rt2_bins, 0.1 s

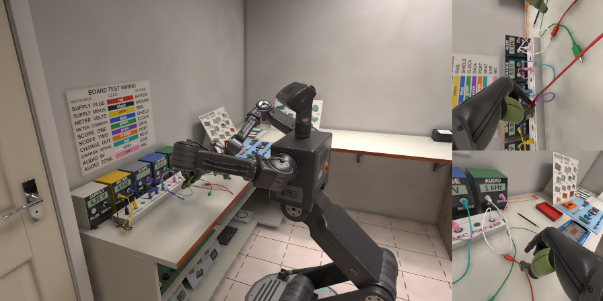R 492 -58 76, 30 24 -92, 64 -77 1, 10, tips 15 29 124, 15 65 126, 7 43 74, -10 40 66, -22 40 59. L 509 172 93, 50 47 -73, -75 65 -10, 1, tips 15 -35 125, 16 -56 126, 6 -45 63, -10 -42 56, -22 -41 51. Base. Camera -304 1085 665, 51 -80 -32, -85 -53 -2

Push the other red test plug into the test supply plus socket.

0 129 128 123 128 128 128 226 128 128 128 128 128 128 128 128 128 128 128 128 128 128 128 128 128 128 128 128 128 255 128 128 128 128 128 128 128 128 128 128 128 128 128 128 128 128 128 128
